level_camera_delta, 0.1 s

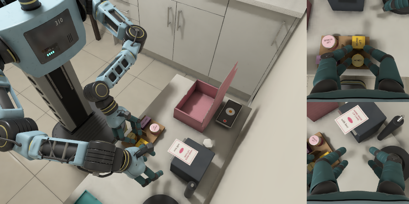R -19 654 236, 54 82 19, 34 -1 -94, 52, tips 19 -34 131, 19 34 131, -19 34 131, -19 -34 131. L -91 702 370, 51 79 -34, -56 0 -83, 23, tips 19 20 131, 19 -20 131, -19 -21 132, -19 22 132. Base. Camera 755, -2 80 60, 100 2 0

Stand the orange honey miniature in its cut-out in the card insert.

R500500500500500500501t500500500i500500500m500500500r500501500 L500504501500500500501t500500500i500500500m500521492r500478492
